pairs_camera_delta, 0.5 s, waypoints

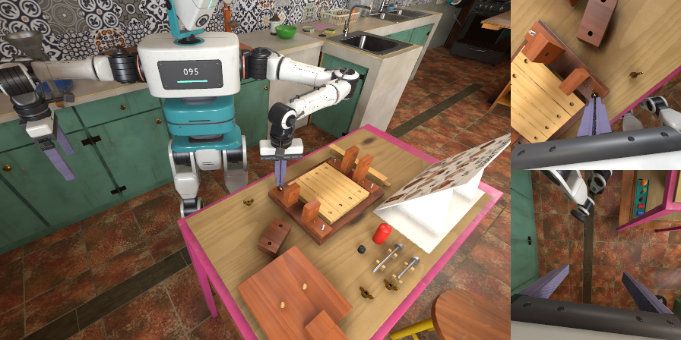R -581 -23 757, -1 74 68, 50 59 -63, 128. L 85 39 843, 4 73 69, -100 4 1, 3. Base. Camera 678, 1 -73 -68

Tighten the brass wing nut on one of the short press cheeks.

R: position x=-1 y=+2 z=+0 rotation rx=+0.1 ry=+0.0 rz=-0.1 | L: position x=-9 y=+5 z=-2 rotation rx=-0.8 ry=+3.1 rz=+4.8 grip=-3 | base forward=+0 left=+0 turn_left=+0.0
